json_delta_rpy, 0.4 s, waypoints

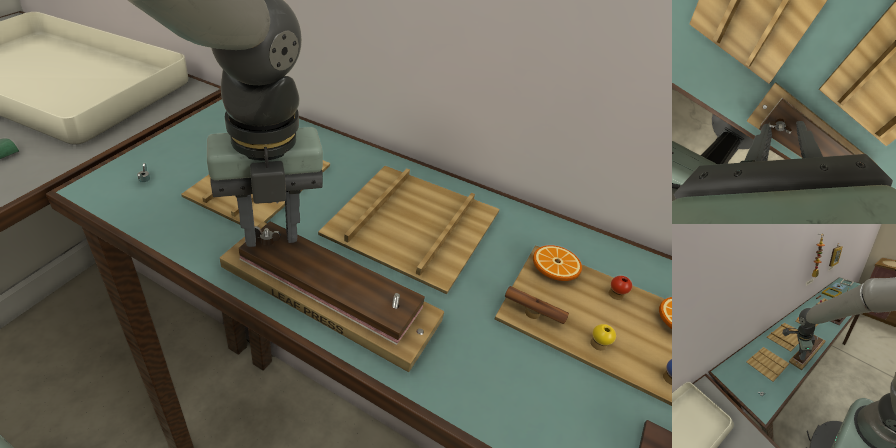R 441 -61 55, 0 0 -100, 69 -72 0, 36. Camera 113 -354 455, 63 40 -66, 55 -83 3

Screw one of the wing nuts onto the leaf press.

{"arm": {"position": {"x": 34.4, "y": -5.3, "z": -0.1}, "rotation": {"roll": 0.1, "pitch": 0.0, "yaw": 0.2}, "grip": 0.33}}
